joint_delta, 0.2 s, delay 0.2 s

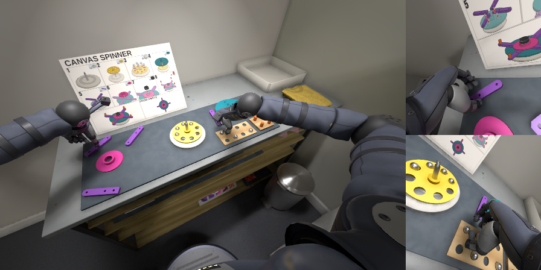R joints 67 62 -75 114 50 -64 51, 544 -257 889, 0 0 -100, 99 11 0, 12, tips 17 27 106, 17 66 108, 7 43 74, -10 40 66, -22 39 59. L joints 85 41 -92 91 49 -87 95, 633 266 901, 0 0 -100, -74 -68 0, 32, tips 15 -23 125, 24 -70 126, 6 -70 125, -10 -40 66, -21 -39 59. Torso joints 652. Base. Camera 125 -25 1362, 64 -22 -74, -32 -95 0

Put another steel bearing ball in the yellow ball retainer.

R482499495496480516507499i500500500m500500500r500500500l501500500 L500500500500500500500501t500501500i500500500m500499500r500500500l500500500 B500500500
